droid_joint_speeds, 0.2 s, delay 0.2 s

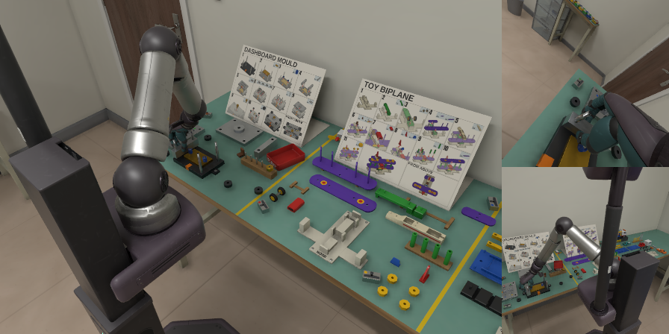R joints -37 58 1 89 -103 -31 58, 433 419 55, 1 3 -100, -2 100 3, 18, tips 15 29 124, 23 63 125, 7 63 124, -10 42 56, -22 42 51. Torso joints 751. Base. Camera -234 -682 941, 53 57 -63, 69 -72 -8

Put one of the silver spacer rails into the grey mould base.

[0.00, 0.02, 0.00, -0.01, 0.01, 0.00, -0.01, 0.96, -0.007, -0.088, 0.031, 0.006, 0.046, 0.016, 0.001, 0.038, 0.019, 0.000, 0.000, 0.000, 0.000, 0.000, 0.000, -0.001, 0.000, 0.000, 0.00]
